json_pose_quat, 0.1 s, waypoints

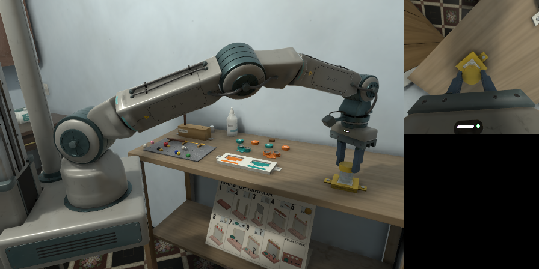R 749 -79 67, 0 0 -100, -13 99 0, 42. Base. Camera 176 -659 432, 23 91 -34, 97 -26 -5
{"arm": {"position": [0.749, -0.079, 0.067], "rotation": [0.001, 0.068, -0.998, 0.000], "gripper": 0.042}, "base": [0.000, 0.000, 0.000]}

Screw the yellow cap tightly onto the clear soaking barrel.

{"arm": {"position": [0.750, -0.080, 0.064], "rotation": [0.001, -0.270, -0.963, 0.001], "gripper": 0.032}}
